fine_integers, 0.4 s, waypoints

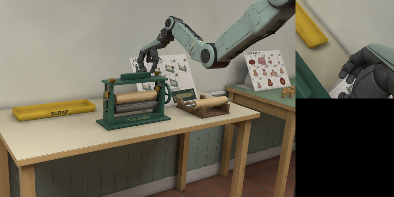R 562 -590 234, 0 -1 -100, 87 -50 0, 27, tips 14 39 146, 31 86 150, 8 86 150, -13 49 80. Base. Camera 362 1103 558, 11 -96 -27, -99 -13 5
56249,-59027,23410,27134,15759,-106,2744,1380,3915,14556,3094,8559,14990,810,8578,14982,-1342,4853,7987,0,0,0

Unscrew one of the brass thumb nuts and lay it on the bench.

52560,-58747,23001,27260,15683,-112,4406,2211,2177,14939,3122,8603,15005,809,8590,14987,-1354,4799,7947,11,0,23
